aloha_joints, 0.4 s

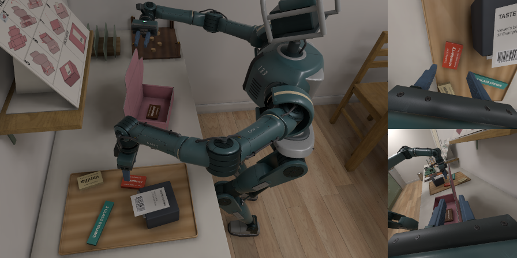R joints 83 34 -69 42 148 -86 99, 613 -174 261, -1 97 -25, 100 1 -1, 30. L joints 109 52 -119 80 102 -75 24, 540 363 105, 7 1 -100, 0 100 1, 68. Torso joints 335. Base. Camera 309 908 953, 3 -67 -74, -99 -11 6
[1.899, 0.903, -2.075, 1.395, 1.775, -1.312, 0.426, 0.62, 1.446, 0.596, -1.207, 0.736, 2.589, -1.508, 1.722, 0.27, 0.335, 0.000, 0.000, 0.000]

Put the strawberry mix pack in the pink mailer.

[1.836, 0.907, -2.082, 1.422, 1.734, -1.243, 0.474, 0.62, 1.447, 0.593, -1.208, 0.732, 2.589, -1.510, 1.721, 0.27, 0.335, 0.000, 0.000, 0.000]
